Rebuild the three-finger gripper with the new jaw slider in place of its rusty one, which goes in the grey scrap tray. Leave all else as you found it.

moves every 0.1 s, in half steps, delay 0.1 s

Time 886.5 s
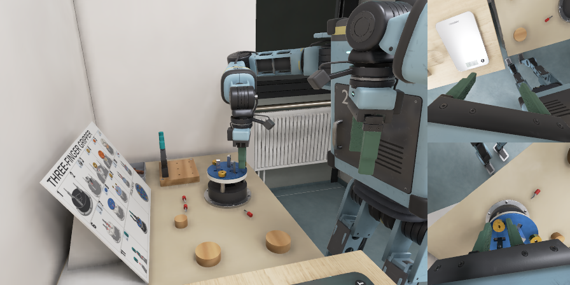C519 R519592455501600501494501400032e524519530 L562550362500600500530500595094e597512296

R500500500500384500500e497490495
R498500500500384500500
R500500500500386500500
R500500500500384500500
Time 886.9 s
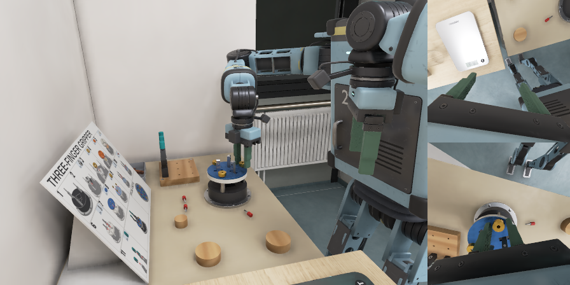C519 R519592454500600501579501439032e523518529 L562550362500600500530500595094e597512296

R500500502500384498500e498488498
R500500500500386498500
R498500498500386500500
R500500500500384500500e500490498
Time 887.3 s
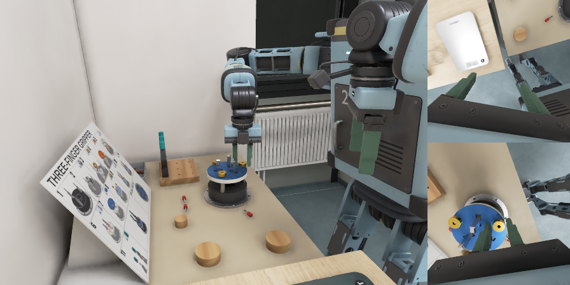C519 R519592455500600501600500509032e523516529 L562550362500600500530500595094e597512296

R500500500500384500500
R500500500500386500500
R502502500500384498500
R500500500500384498500e498488498
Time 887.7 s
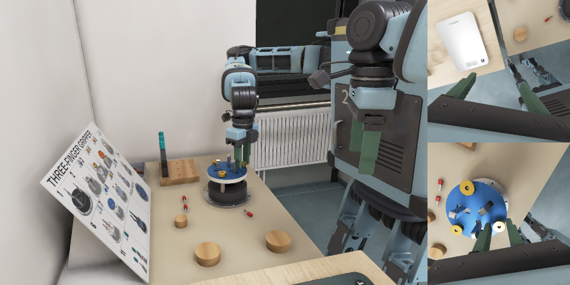C519 R519592455500600500548500588032e523514529 L562550362500600500530500595094e597512296

R500500500500384500500
R500500500500384500500
R500500500500386500500
R498500500500386500500e497488495
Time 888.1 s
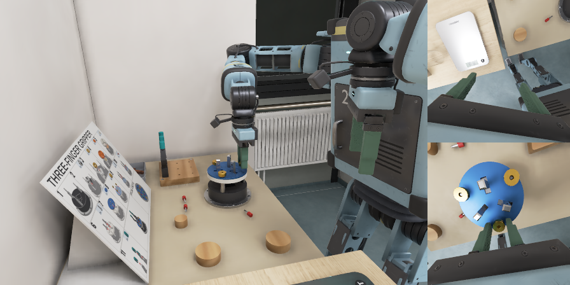C519 R519592455500600500465500594032e523513528 L562550362500600500530500595094e597512296

R500500500502384500500
R500500500502386500487
R500498498500444500500
R500500500500536500500
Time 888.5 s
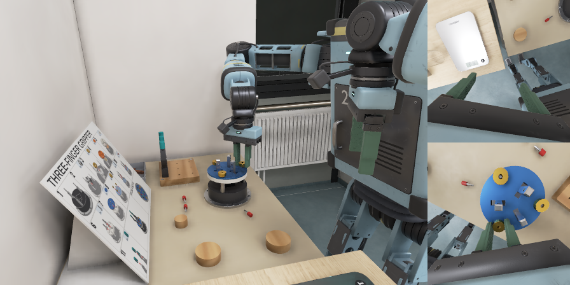C519 R519592455500600500413500549024e523511528 L562550362499600500530500595094e597512296

R500500500500596500500e502502500
R500500500500614500494
R500500500500616500500
R500500500498614502500
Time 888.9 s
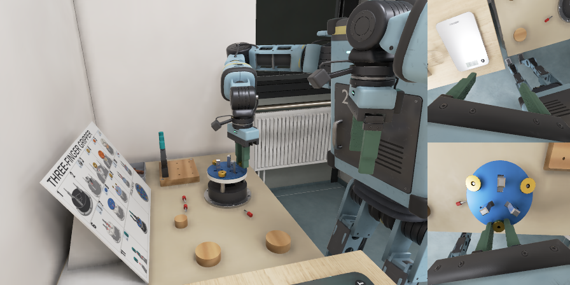C519 R519592455500600500463500593024e523512528 L562550362499600500530500595094e597512296

R500500500500616502500e500504502
R500500498500616500500
R500500498500616500500
R500500498500616502500e500506502
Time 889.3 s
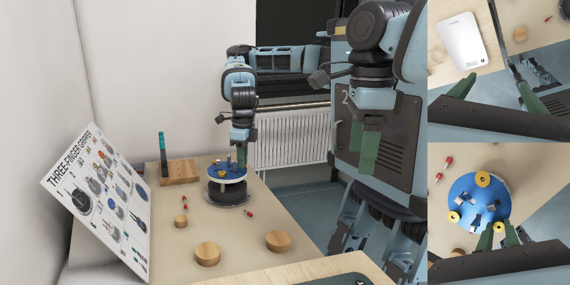C519 R519592455500600501546500589024e523514528 L562550362500600500530500595094e597512296

R500500498498616502500
R500500498498616502500
R500500498500616500500e502506502
R500500498500616500500
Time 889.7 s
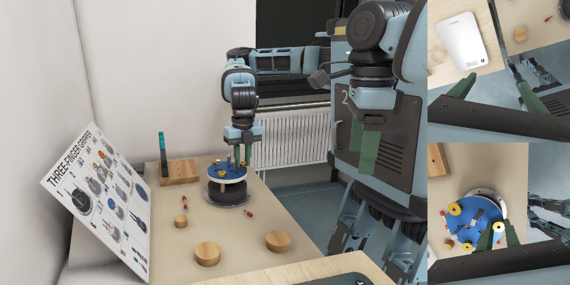C519 R519592455500600501599500512024e523516529 L562550362500600500530500595094e597512296

R498500498500616502500
R498500498500614502500e500506502
R498500500500616502500
R498500500500616502500
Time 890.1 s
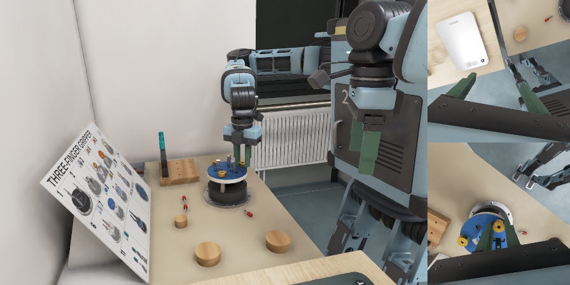C519 R519592455501600501581500441024e523517529 L562550362500600500530500595094e597512296

R498500500500616502500e502506502
R498500500500614502500
R498500500500616502500
R498500500500616502500e502508502
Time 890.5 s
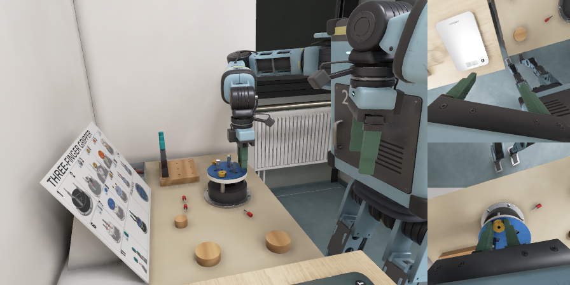C519 R519592455501600500496500400024e524520530 L562550362500600500530500595094e597512296

R498500500500616502500
R498500500500616500500
R498500500500616500500e502506500
R498500500500616500500
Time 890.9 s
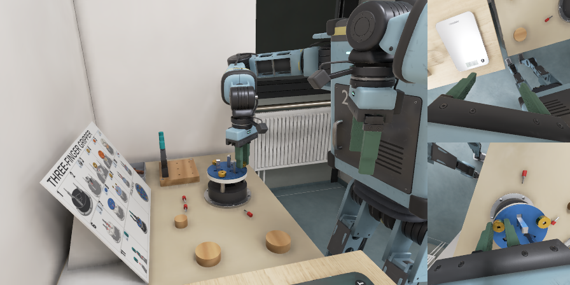C519 R519592455501600500428501430024e524521530 L562550362499600500530500595094e597512296

R498500500500584500500
R500500500500538502500
hold
hold
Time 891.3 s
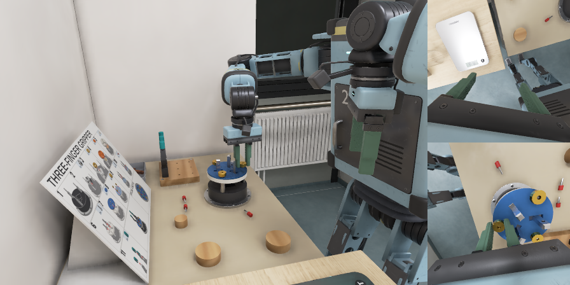C519 R519592454500600500404500472024e525522531 L562550362500600500530500595094e597512296

R500500500500492500515
R500500500500452500507
R500500500502410500500e497488495
R500500500502390500500
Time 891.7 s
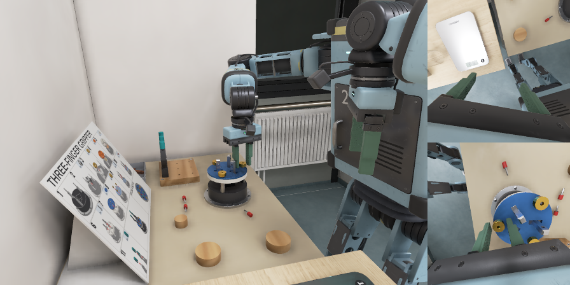C519 R519592455500600500419500441031e524522530 L562550362500600500530500595094e597512296

R500500500500384498500
R500502500500384498500e497490497
R500500500500386500500
R500498500500386500500
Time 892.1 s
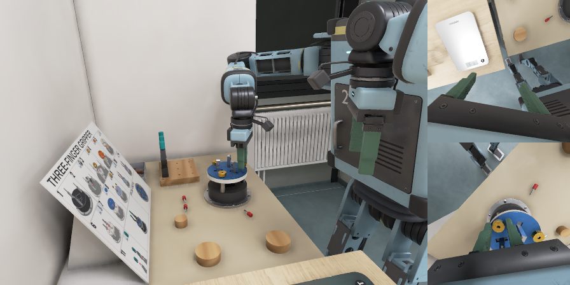C519 R519592455501600501481501402031e524520530 L562551362500600500530500595094e597512296

R500500500500384500500
R500500500500384500500e498488498
R500500500500384500500
R498498500500386500500
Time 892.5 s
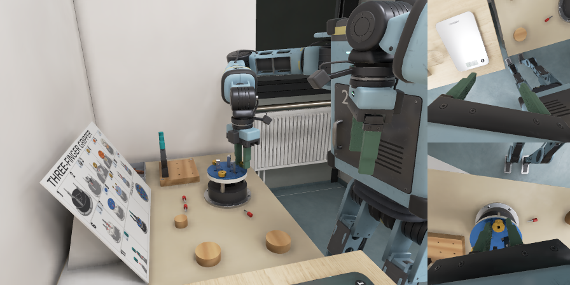C519 R519592455500600501563501422031e524518529 L562550362499600500530500595094e597512296

R500500500500384498500e498490498
R500500500500386498500
R500500500500386500500
R500502500500384500500e498492498
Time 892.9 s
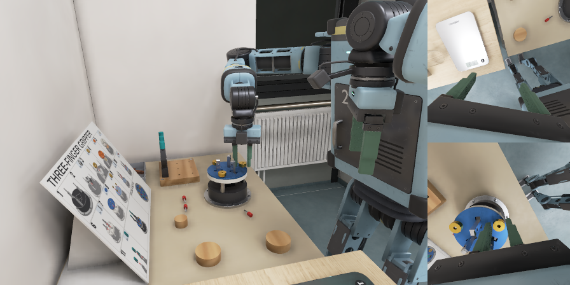C519 R519592454500600501600500508031e523516529 L562550362500600500530500595094e597512296

R500500500500384500500
R500498500500384500500
R500500500500384500500e498490498
R500500500500386500500
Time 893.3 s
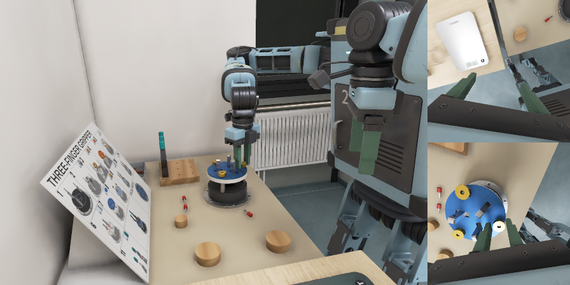C519 R519592455499600500559500581031e523514528 L562550362500600500530500595094e597512296

R500500500502386498500
R500500500502386498500
R500500500500384500500e500490498
R500500500500384500500
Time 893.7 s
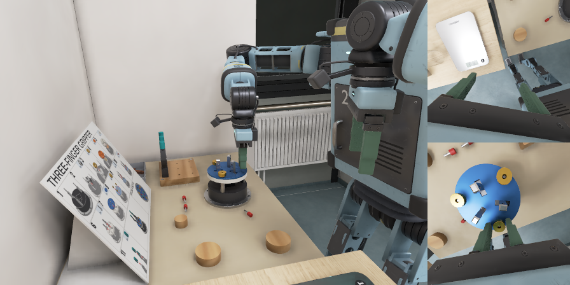C519 R519592455500600500488500599031e523513528 L562550362500600500530500595094e597512296

R500500500500384500500
R500502500500384498500e498492498
R500500500500400498487
R500498500500480500500
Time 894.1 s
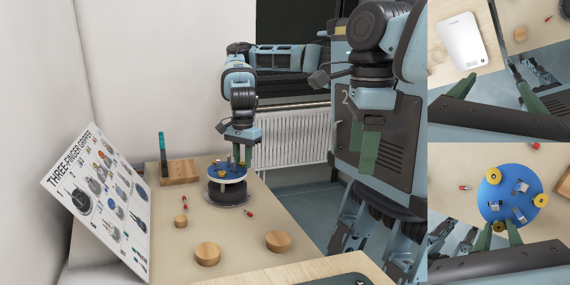C519 R519592455500600500413500549027e523511527 L562550362500600500530500595094e597512296

R500500500500568502500
R500500500500608500500e500504500
R500500500500616500500
R500500500500616500500
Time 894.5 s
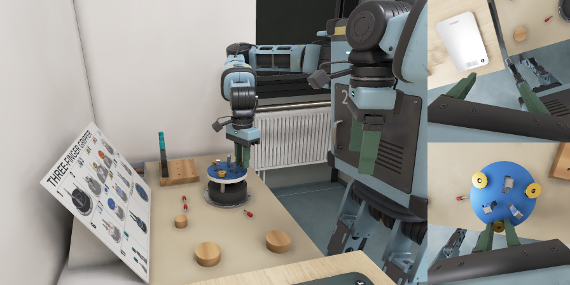C519 R519593455500600500461500592024e523512528 L562550362500600500530500595094e597512296

R500500500500614500500e500506500
R500500500500616500500
R500500498500616502500
R500500498500616502500
